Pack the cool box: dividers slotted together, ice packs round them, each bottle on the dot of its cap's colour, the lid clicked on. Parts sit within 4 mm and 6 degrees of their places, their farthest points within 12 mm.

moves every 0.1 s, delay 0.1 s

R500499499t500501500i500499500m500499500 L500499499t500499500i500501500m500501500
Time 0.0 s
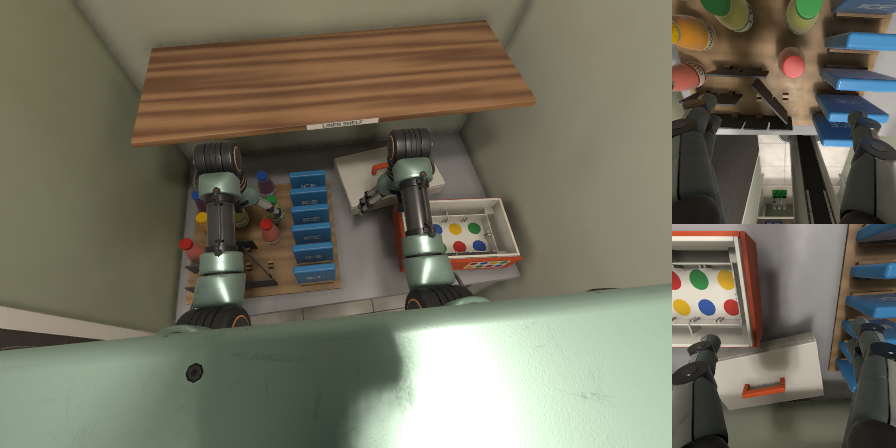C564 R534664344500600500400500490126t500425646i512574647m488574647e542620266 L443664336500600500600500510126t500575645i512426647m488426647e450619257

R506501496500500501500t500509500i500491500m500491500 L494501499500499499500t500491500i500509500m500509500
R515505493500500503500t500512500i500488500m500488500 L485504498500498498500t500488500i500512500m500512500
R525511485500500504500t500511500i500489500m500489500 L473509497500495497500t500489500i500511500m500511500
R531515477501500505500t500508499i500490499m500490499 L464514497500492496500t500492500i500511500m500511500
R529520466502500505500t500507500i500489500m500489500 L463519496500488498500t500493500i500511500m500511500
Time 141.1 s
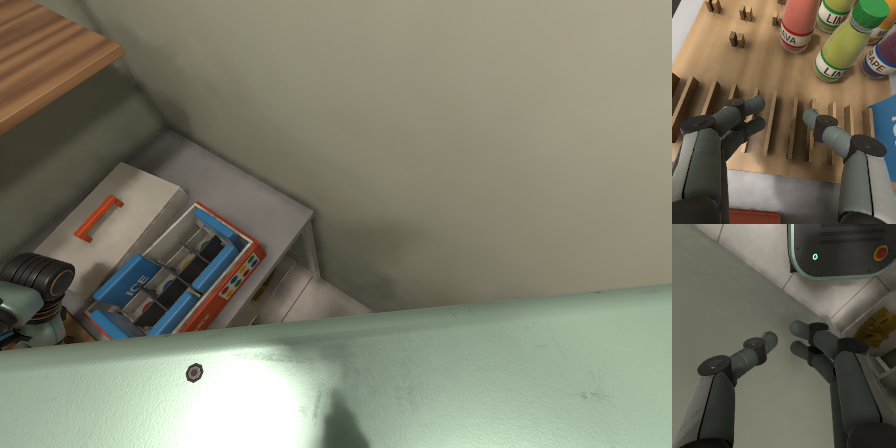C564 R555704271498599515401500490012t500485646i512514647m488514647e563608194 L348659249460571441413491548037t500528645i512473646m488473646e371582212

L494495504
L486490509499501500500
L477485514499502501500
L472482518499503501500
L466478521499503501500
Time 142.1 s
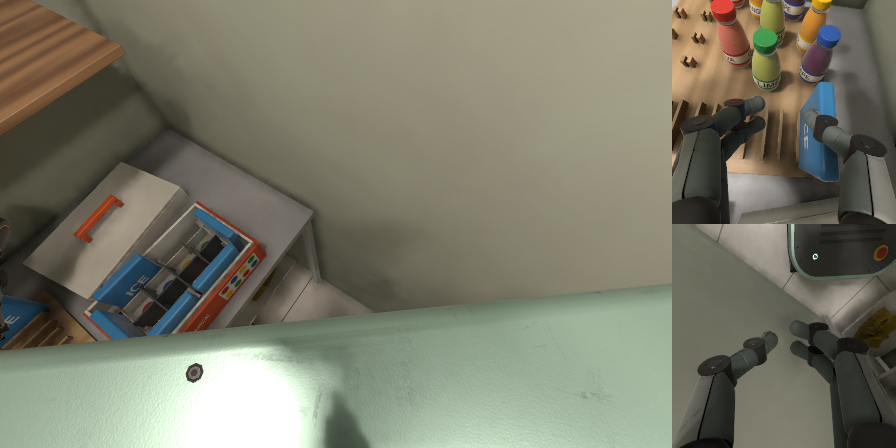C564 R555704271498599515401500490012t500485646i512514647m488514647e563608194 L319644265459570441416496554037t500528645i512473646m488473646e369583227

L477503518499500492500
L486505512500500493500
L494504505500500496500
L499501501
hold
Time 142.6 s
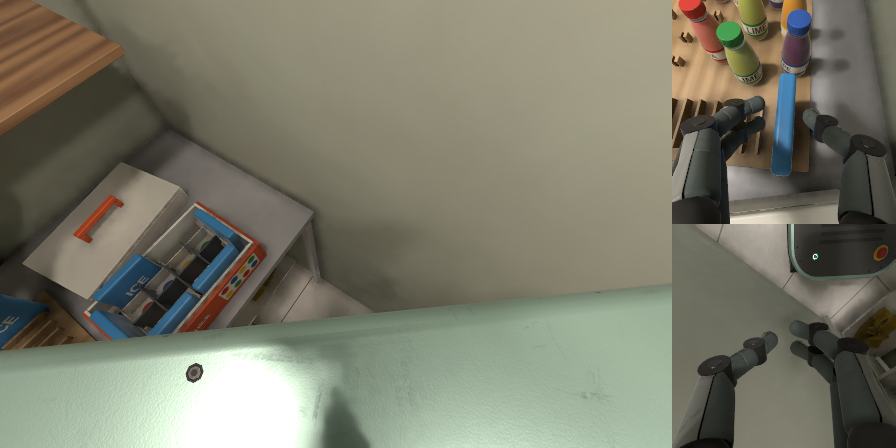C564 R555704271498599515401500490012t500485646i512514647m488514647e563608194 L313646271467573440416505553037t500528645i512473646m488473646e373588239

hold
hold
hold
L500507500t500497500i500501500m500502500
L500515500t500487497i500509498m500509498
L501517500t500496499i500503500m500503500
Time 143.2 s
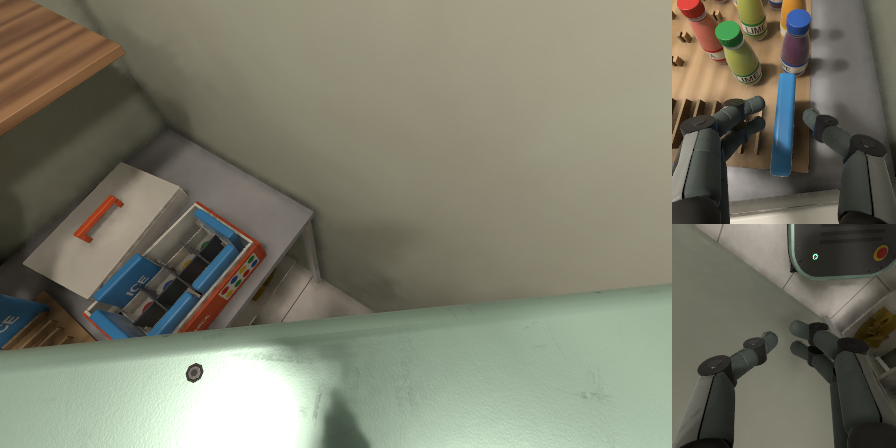C564 R555704271498599515401500490012t500485646i512514647m488514647e563608194 L312648271466573441416505554035t500527645i512474646m488474646e374590240

L501513500t500486495i500512497m500511497
L501507499t500505502i500498501m500497501
Li500497501
Lt500509503i500494502m500494502
Lt500504501i500497501m500497501
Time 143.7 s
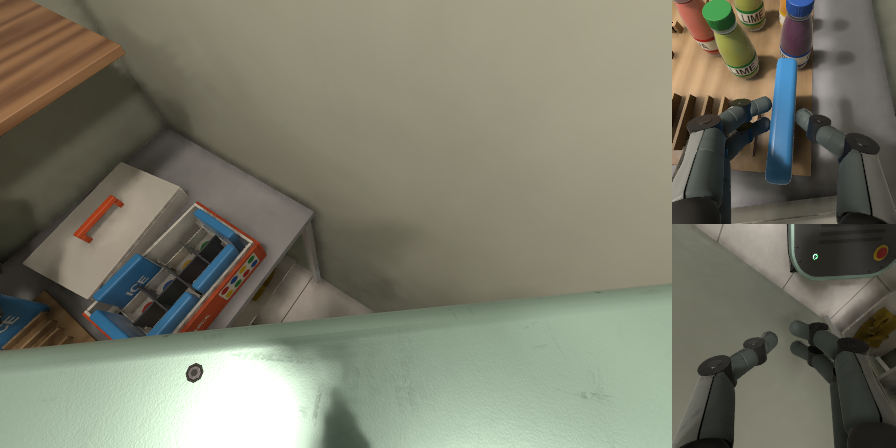C564 R555704271498599515401500490012t500485646i512514647m488514647e563608194 L312653271466573441416505554028t500523645i512478646m488477646e376592242

Lt500496500i500503500m500504500
L501500500t500491500i500508500m500508500
Lt500491497i500507498m500507498
Lt500497500i500502500m500502500
Lm500501500
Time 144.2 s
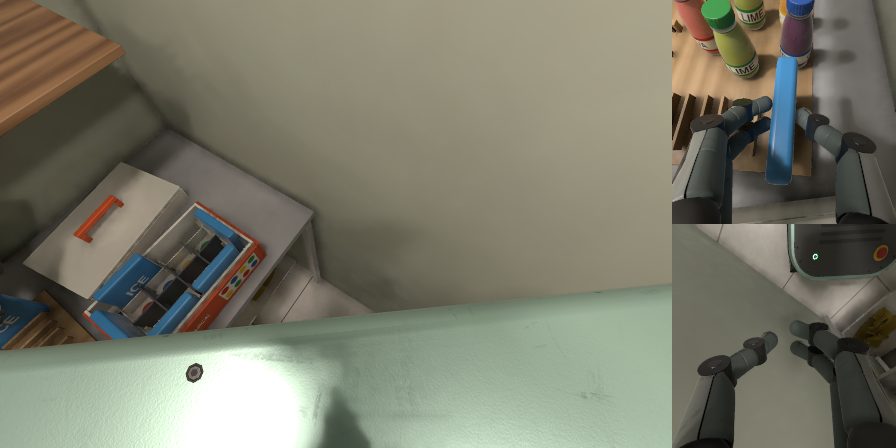C564 R555704271498599515401500490012t500485646i512514647m488514647e563608194 L312653271466573441416505554020t500518645i512481646m488481646e376592242

Lt500488496i500509497m500509497
Lt500475488i500520492m500519492
Lt500468481i500526488m500526488
L501497499t500470482i500525489m500525489
L501492499
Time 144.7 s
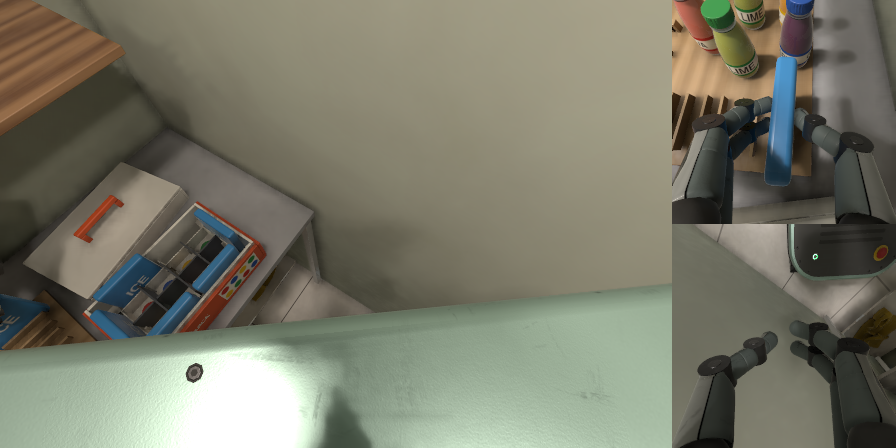C564 R555704271498599515401500490012t500485646i512514647m488514647e563608194 L312654271466573441416505554015t500515644i512483646m488483646e376592242

L501485499t500471483
L501481500
L502481500
L507483499501501502500
L515486498501503504500
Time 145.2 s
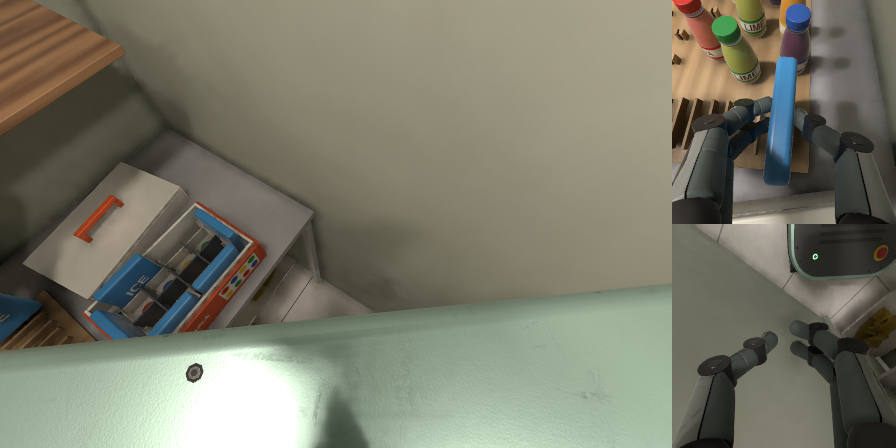C564 R555704271498599515401500490012t500485646i512514647m488514647e563608194 L313646271465573441416504554015t500515644i512483646m488483646e373589238

L526490497502506508500
L536494495503508510500
R501500499 L545497491504509512500
L550499488506509513500
L549501484507509513500
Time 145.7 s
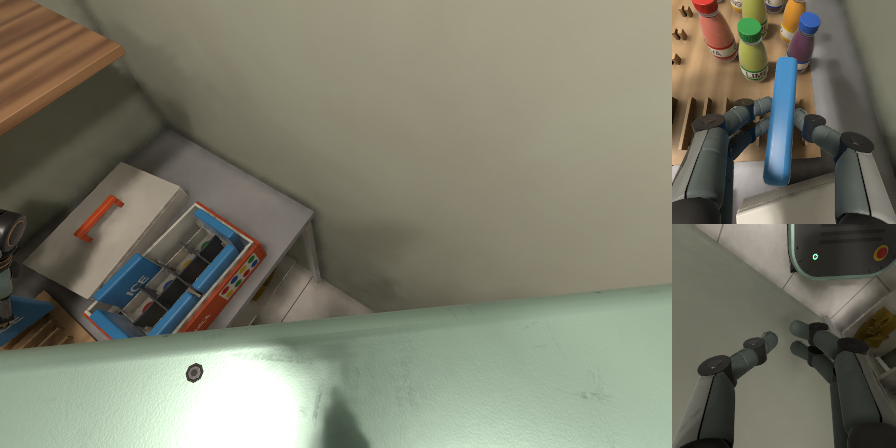C564 R555704271498599515401500490012t500485646i512514647m488514647e563608194 L331644268445568452425485565015t500515644i512483646m488483646e369580221

L546502481507508512500
L536501481506506510500
L526499484504503507500
L515498491502501504500
L506498497501500501500
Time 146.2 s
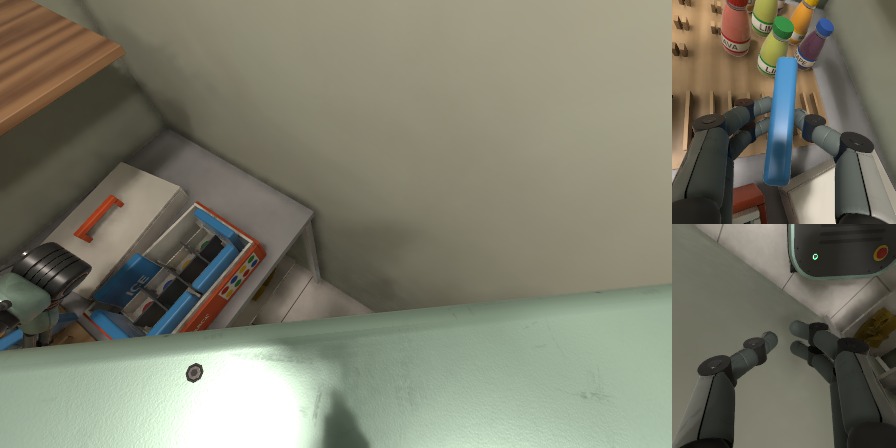C564 R555704271498599515401500490012t500485646i512514647m488514647e563608194 L347645261430562464436468570015t500515644i512483646m488483646e368576212

hold
hold
hold
R501496500e500497500 L502495500e501498499
R501490500e500490500 L502489500e501492499
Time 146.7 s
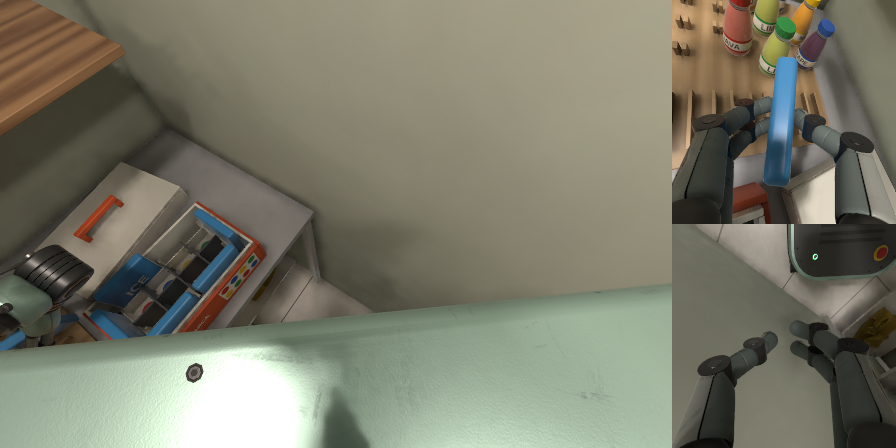C564 R555704271498599515401500490012t500485646i512514647m488514647e563608194 L347645260431562464435468570015t500515644i512483646m488483646e368575212

R501483500e500483500 L501482500e501484499
R501478500e500478500 L501475500e498475501
R501472500e500475498 L501470500e494465505
R501473500e500476498 L502471499e494466505
R501474500e500477499 L502473499e496469504
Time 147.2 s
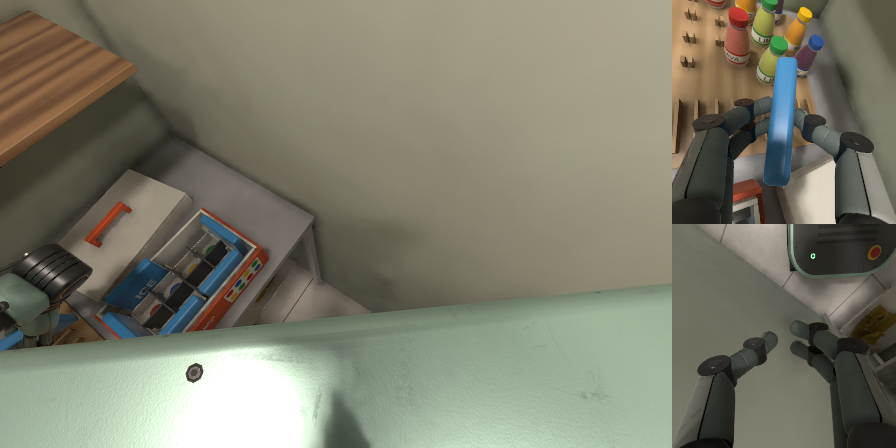C564 R555703271498599515401500490012t500485646i512514647m488514647e563607193 L347643261430562464436468570015t500515644i512483646m488483646e366572214

R501478499e500478500 L502476500e499475501
R501478499e500478500 L501476500e500477501
R501479500e500478500 L501476500e501480499
R501477500e500477500 L501475500e500478500
R501479500e500479501 L502477500e501481499
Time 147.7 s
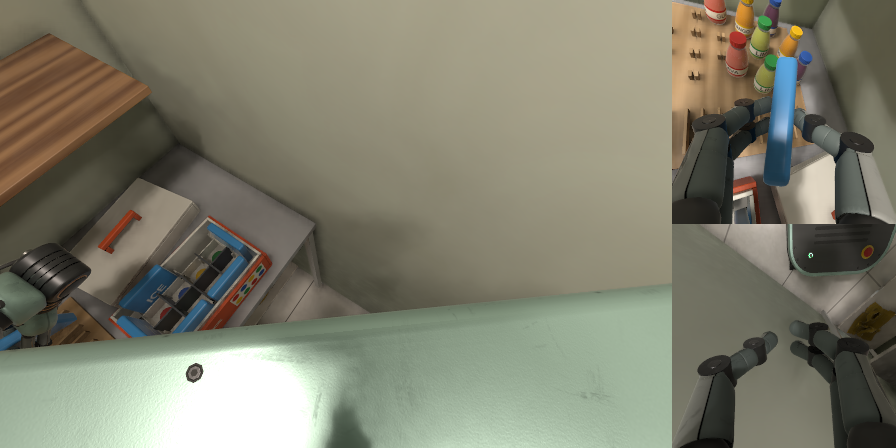C564 R555703271498599515401500490012t500485646i512514647m488514647e563607193 L347643260431562464435469570015t500515644i512483646m488483646e366571214

R501477500e500478500 L502476500e500477500
R501479500e500478500 L502477500e501479499
R501479500e500479500 L501477500e501480499
R501483500e500480502 L501481500e505489495
R501488500e500484502 L502487500e508497493
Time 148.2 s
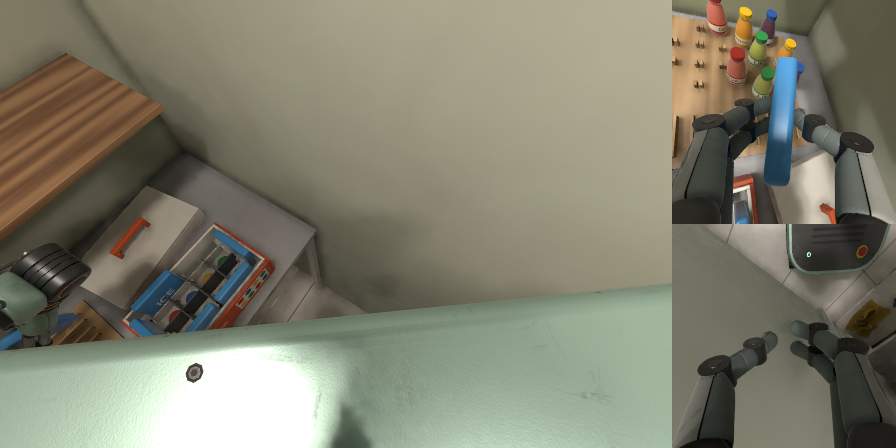C564 R555703271498599515401500490012t500485646i512514647m488514647e563607194 L346644261430562464436468570015t500515644i512483646m488483646e367573213

L502494499t500472484i500525488m500526488e505502496
hold
hold
hold
hold
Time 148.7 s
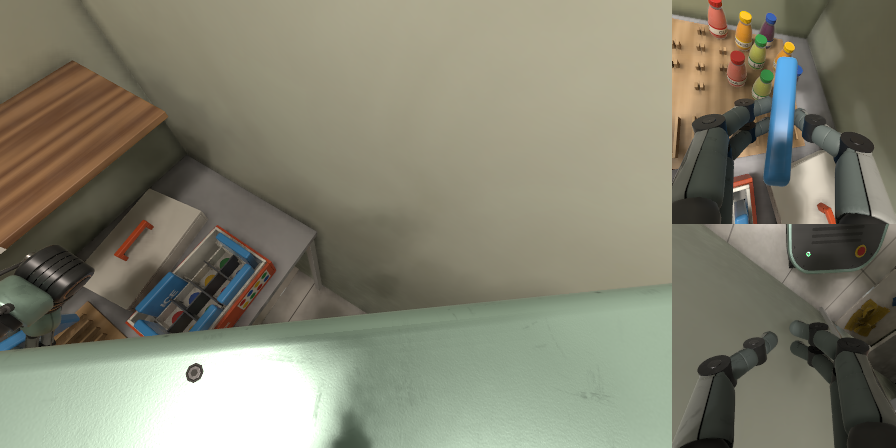C564 R555704271498599515401500490012t500485646i512514647m488514647e563608194 L347645260431562464435468570015t500515644i512483646m488483646e368576212

B501500498
B503497489
B508493475
B513489458
B518486445
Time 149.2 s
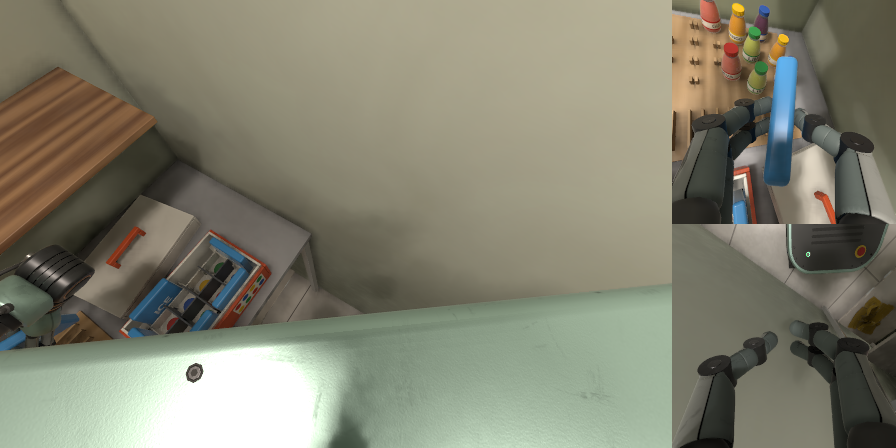C564 R556704272499599515401500490012t500485646i512514647m488514647e564608196 L347645261431562464435468569015t500515644i512483645m488483646e369576214

B521483433
B523481427
B522480426
L502498499 B521481428
B520482433
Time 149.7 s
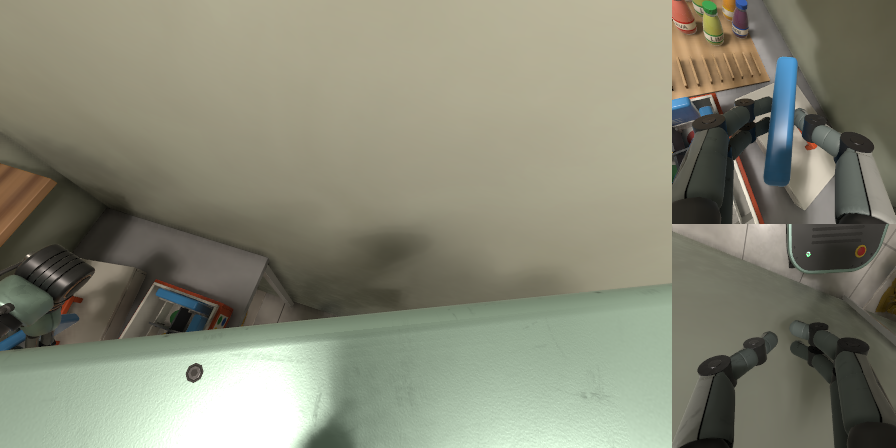C564 R555704271498599514401500490012t500485646i512514647m488514647e563608193 L347645260431562464435469570015t500515644i512483645m488483646e369576211

B517486444
B512490459
B507494475
hold
hold
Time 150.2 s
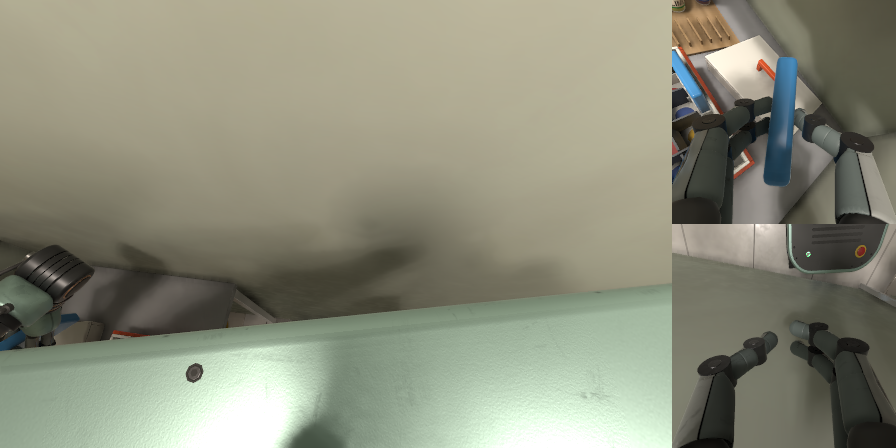C564 R555705271498599515401500490012t500485646i512514647m488514647e562607193 L346645260430562464435468570015t500515644i512483645m488483646e368575211

hold
hold
hold
hold
L505503497499499497500
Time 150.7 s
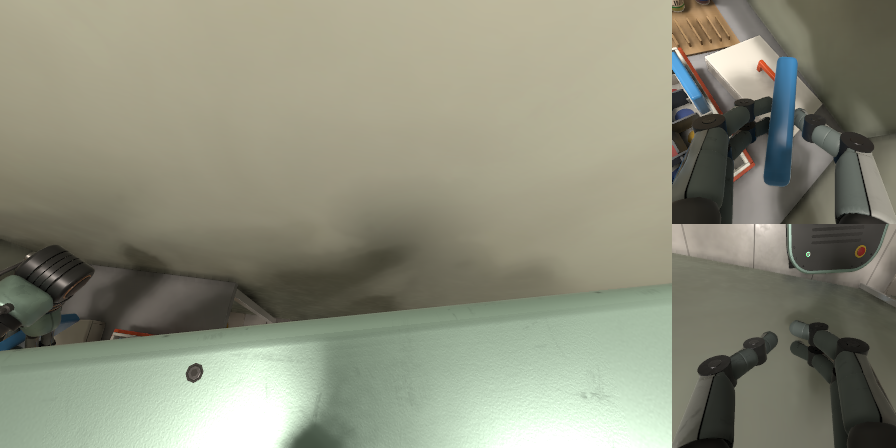C564 R555704271498599515401500490012t500485646i512514647m488514647e563608194 L347645261431562464436468570015t500515644i512483645m488483646e368576212

L507509490497497494500
L511514482495495491500
L516516477494493489500
L521516473493491487500
L525514472493489487500
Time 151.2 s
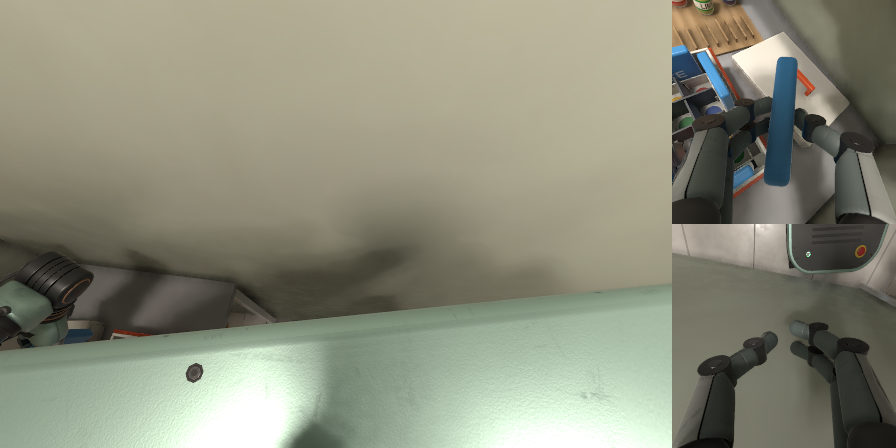C564 R555704271498599515401500490012t500485646i512514647m488514647e563608194 L353653251446569452425486565015t500515644i512483645m488483646e369576211

L527511475495487489500
L528508479497485490500
L524505487499483492500
L518503495500482494500
L508503500500481496500
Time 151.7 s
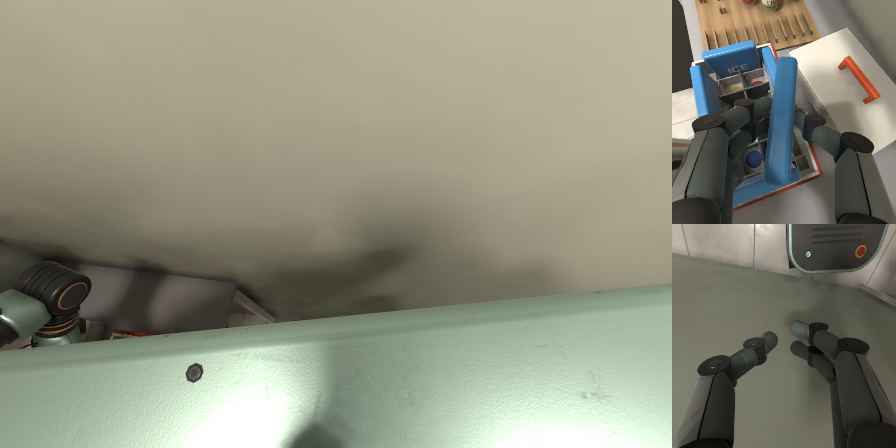C564 R555704271498599515401500490012t500485646i512514647m488514647e563608194 L365657242472573438410502543015t500515644i512483645m488483646e368575211

L499503501499481497500
L489501503499482499500
L483499505499484500500
L481497505500487500500
L483496504500490500500
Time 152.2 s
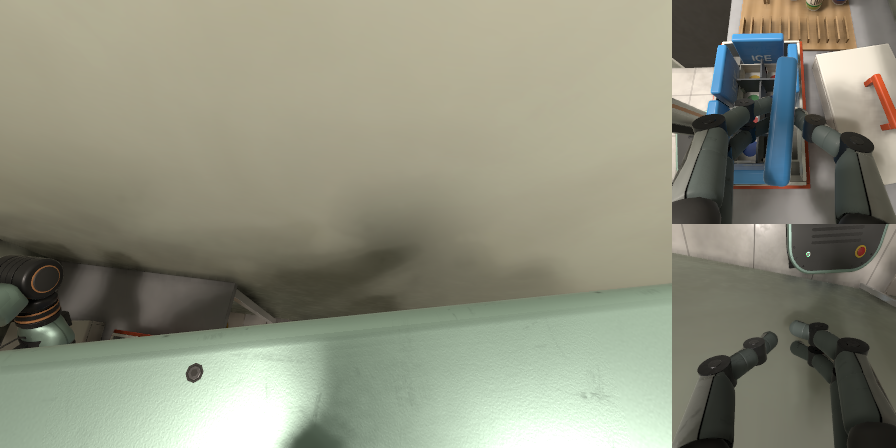C564 R555704271498599515401500490012t500485646i512514647m488514647e563608194 L360659243494573432401505514015t500515644i512483645m488483646e368576215

L490496502
hold
hold
hold
L501498500
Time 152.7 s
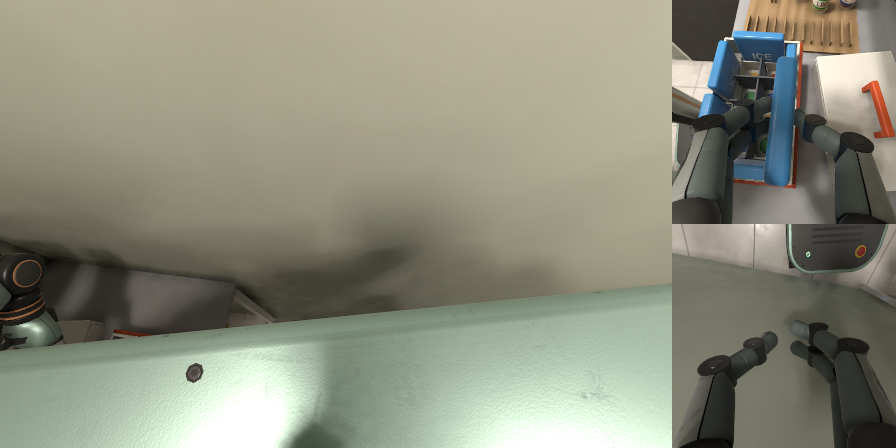C564 R555704271498599515401500490012t500485646i512514647m488514647e563608194 L357658244497573432401505510015t500515644i512483645m488483646e367575216

L500499500
L499502499500499501500
L499507498
L500515498
L500522499
L501531500
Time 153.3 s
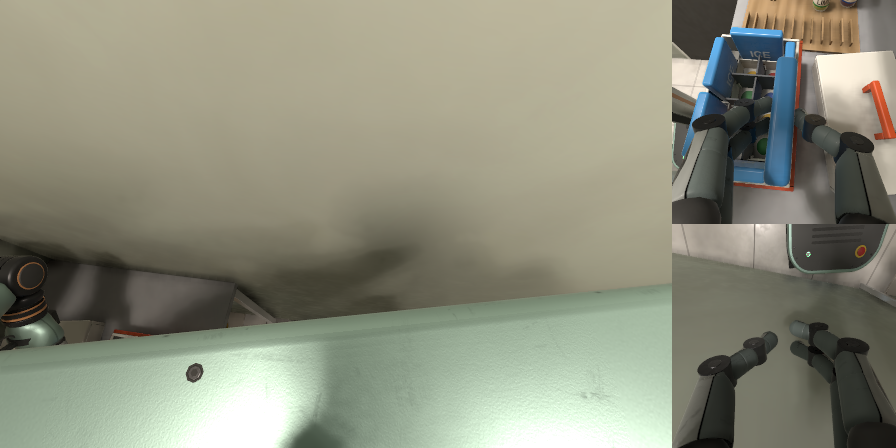C564 R555704271498599515401500490012t500485646i512514647m488514647e563608194 L357663243497573432400504509015t500515644i512483645m488483646e372584215

L501535500
L502539500500500500500t500472485i500525488
L501539500
L502531501
L502524500
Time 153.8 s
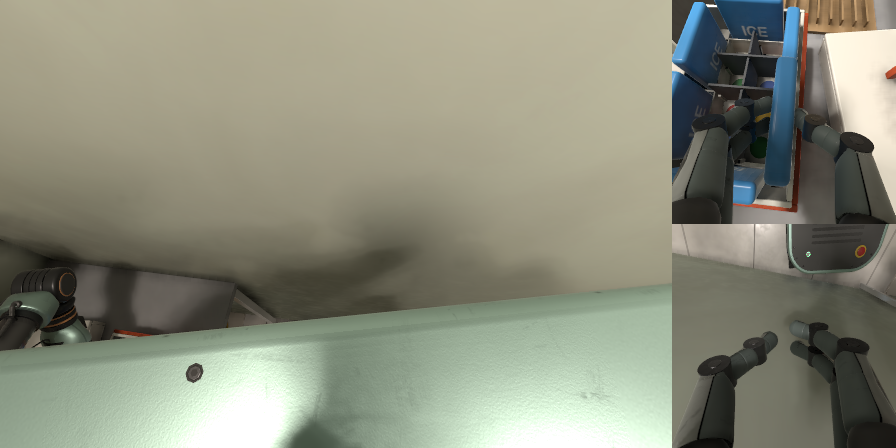C564 R555704271498599515401500490012t500485646i512514647m488514647e563608194 L357682243498573431400505508015t500516644i512483645m488483646e385602219

L501514500
L501508500
hold
L501500500
hold
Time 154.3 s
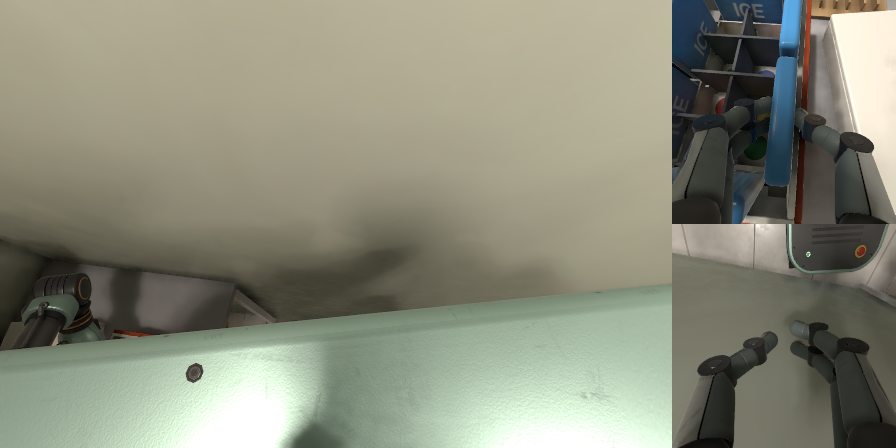C564 R555704271498599515401500490012t500485646i512514647m488514647e563608194 L356688243497573432400505509015t500516644i512483645m488483646e388605222

hold
Lt500478490i500520492m500520492
Lt500492497i500507498m500507498
L501498499t500501500i500499500m500499500
L501497499t500502500i500498500m500498500
L501492499t500503500i500497500m500497500
L501485500t500503500i500496500m500496500
L502477502t500512500i500489500m500489500
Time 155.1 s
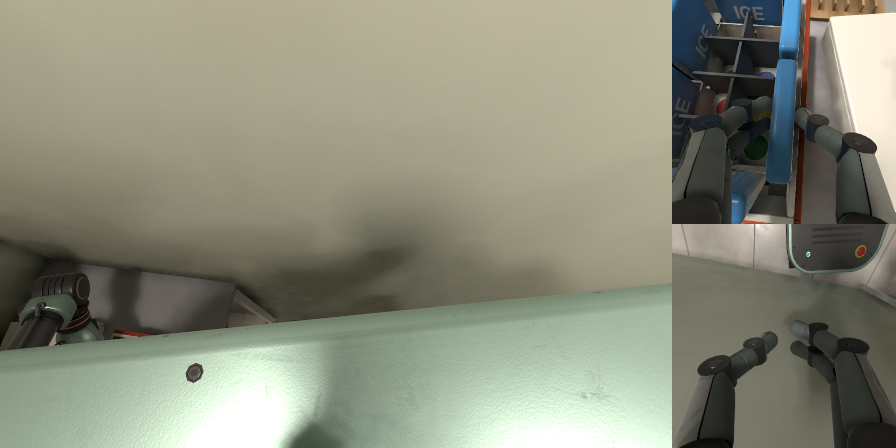C564 R555704271498599515401500490012t500485646i512514647m488514647e563608194 L357685243497573432400505509023t500520645i512480646m488480646e386603220

L502472505502502501500
L505473513506504502500
L507478520510506503500t500504500
L509485523512507504500i500499501
L510490521512507504500t500501501
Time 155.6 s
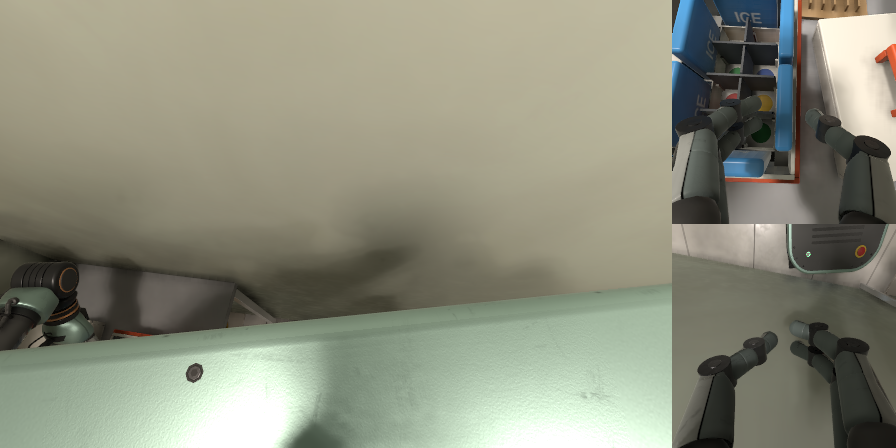C564 R555704271498599515401500490012t500485646i512514647m488514647e563608194 L359674251489580442401499517044t500531645i512470646m488470646e378593214

L509494516511506503500
L507495511508504502500
L504497506505502501500
hold
hold
